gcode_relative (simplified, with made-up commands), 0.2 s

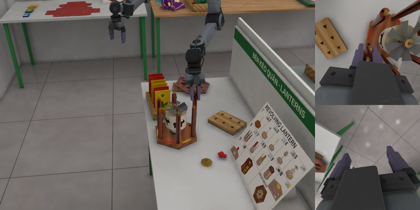R 260 -293 268, 0 0 -100, 0 -100 0, 94. L 472 453 197, 24 25 -94, 71 -70 0, 22. Base. Camera 1708 1228 1080, -65 -54 -54, -63 78 -2

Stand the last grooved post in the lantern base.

T2 G91 G1 X10.6 Y-11.6 Z-2.8 A-0.2 B0.1 C-2.3 S16.3
